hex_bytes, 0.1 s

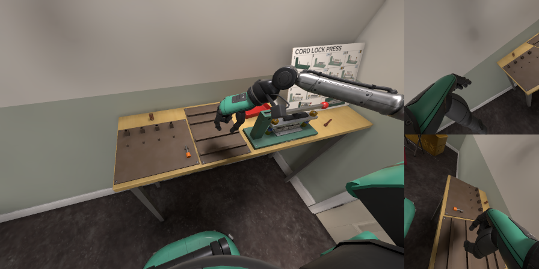R 98 364 331, -1 100 1, -98 -1 18, 15, tips 15 26 124, 15 68 126, 6 44 74, -10 40 66, -21 39 59. L -420 109 82, 0 100 0, 31 0 -95, 96, tips 15 12 123, 21 -106 124, 4 -106 125, -13 -107 122, -28 -104 102. Base. Head -18 42. Camera 480, 4 77 64, 100 -5 0

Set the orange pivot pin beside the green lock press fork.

86B8EF86D80280371BD6E800800800800800800800800800800800800800800800800800800800800800000800800800800800800800800800800800800800800800800800800800800
